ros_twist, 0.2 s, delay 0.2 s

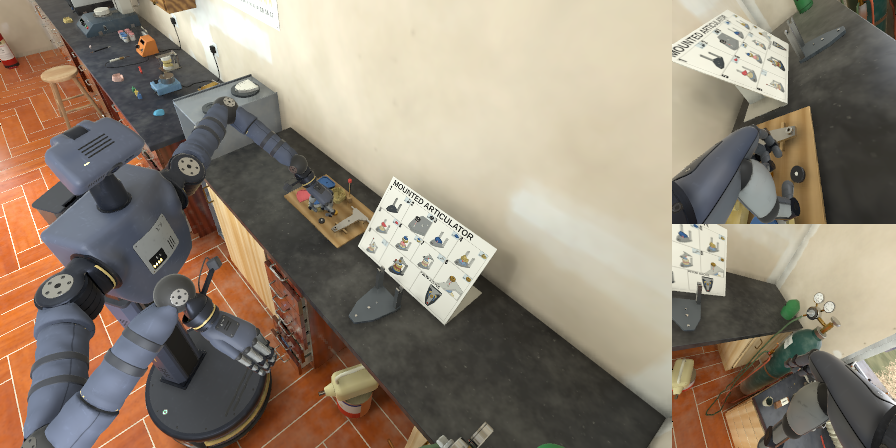R 472 -189 1169, 0 0 -100, 100 0 0, 96, tips 15 -12 123, 21 106 124, 4 106 125, -13 107 122, -28 104 102. L 397 504 902, -2 0 -100, -98 18 2, 21, tips 16 -21 106, 17 -72 108, 6 -43 74, -10 -40 66, -21 -39 60. Base. Camera 780 -496 1973, -21 65 -73, 95 30 -1

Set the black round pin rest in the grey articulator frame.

right_twist: {linear: {x: 0.000, y: 0.000, z: 0.000}, angular: {x: 0.00, y: 0.00, z: 0.00}}
right_gripper: {position: 0.096}
right_thumb: {thumb_x: 0.000, thumb_y: 0.000, thumb_z: 0.000}
right_index: {index_x: 0.000, index_y: 0.000, index_z: 0.000}
right_middle: {middle_x: 0.000, middle_y: 0.000, middle_z: 0.000}
right_ring: {ring_x: 0.000, ring_y: 0.000, ring_z: 0.000}
right_little: {little_x: 0.000, little_y: 0.000, little_z: 0.000}
left_twist: {linear: {x: 0.000, y: 0.001, z: -0.006}, angular: {x: 0.00, y: 0.00, z: 0.00}}
left_gripper: {position: 0.022}
left_thumb: {thumb_x: 0.000, thumb_y: 0.000, thumb_z: 0.000}
left_index: {index_x: 0.000, index_y: 0.000, index_z: 0.000}
left_middle: {middle_x: 0.000, middle_y: 0.000, middle_z: 0.000}
left_ring: {ring_x: 0.000, ring_y: 0.000, ring_z: 0.000}
left_little: {little_x: 0.000, little_y: 0.000, little_z: 0.000}
cmd_vel: {linear: {x: 0.000, y: 0.000}, angular: {z: 0.00}}
